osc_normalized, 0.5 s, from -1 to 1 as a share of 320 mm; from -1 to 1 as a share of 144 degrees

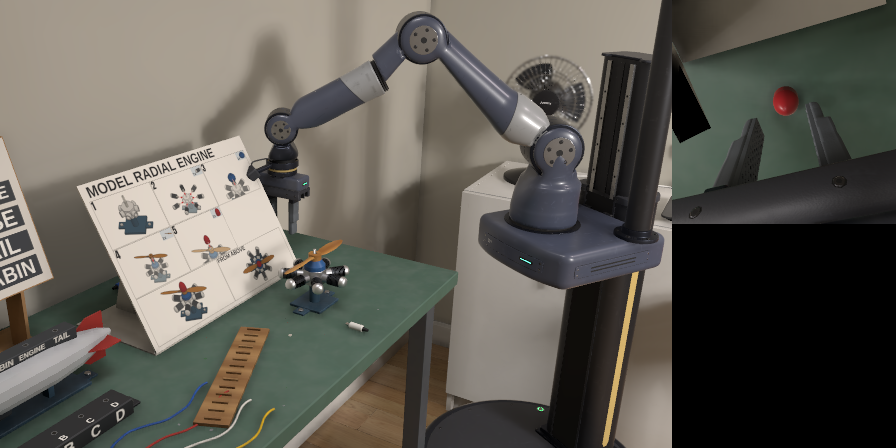R 574 -254 58, 0 1 -100, 55 -83 0, 40. Base. Camera 1161 1124 625, -43 -83 -35, -89 46 2

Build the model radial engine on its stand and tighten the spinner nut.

[0.011, 0.000, -0.113, -0.002, 0.001, 0.000, 0.27, 0.000, 0.000, 0.000]
